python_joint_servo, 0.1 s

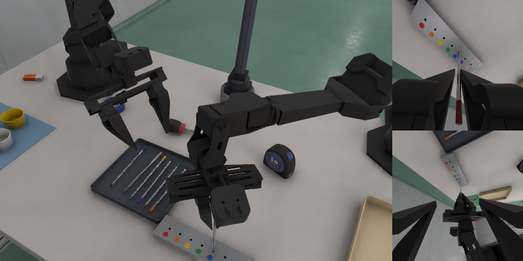R joints 44 12 88 20 39 -27, 430 -58 211, 34 61 -72, -87 50 2, 66. L joints 45 52 29 -11 96 76, 501 91 110, 17 11 -98, -54 84 0, 8. Camera 841 185 637, -70 -26 -66, -35 94 0
right.servo_j([0.762, 0.213, 1.532, 0.341, 0.677, -0.469])
right.gripper.move(0.066)
left.servo_j([0.778, 0.913, 0.507, -0.198, 1.671, 1.320])
left.gripper.move(0.008)

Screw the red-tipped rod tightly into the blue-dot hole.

left.servo_j([0.775, 0.860, 0.609, -0.189, 1.597, 1.084])
left.gripper.move(0.000)
